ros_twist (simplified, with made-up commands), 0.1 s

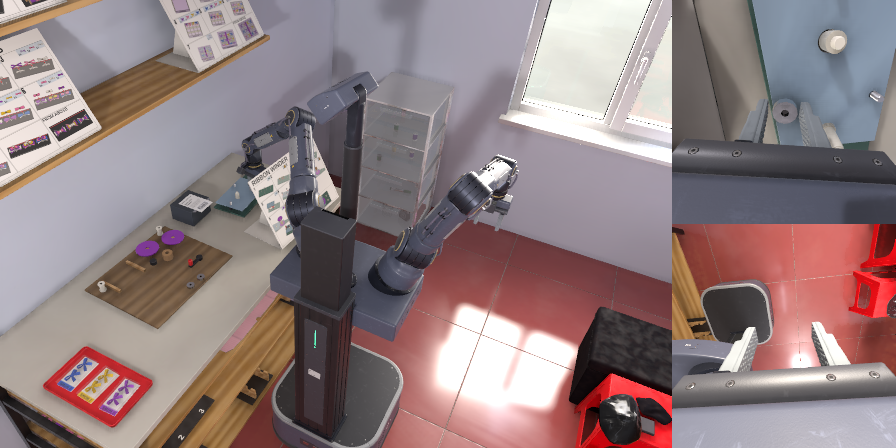R 297 -365 306, 0 0 -100, -1 -100 0, 62. L 344 610 55, -1 0 -100, 15 99 0, 35. Base. Camera -1192 -511 1441, 69 33 -64, 46 -89 4

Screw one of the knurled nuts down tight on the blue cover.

right_twist: {linear: {x: 0.000, y: 0.000, z: 0.000}, angular: {x: 0.00, y: 0.00, z: 0.00}}
right_gripper: {position: 0.062}
left_twist: {linear: {x: -0.001, y: 0.005, z: 0.005}, angular: {x: 0.00, y: 0.02, z: 1.08}}
left_gripper: {position: 0.019}
cmd_vel: {linear: {x: 0.000, y: 0.000}, angular: {z: 0.00}}
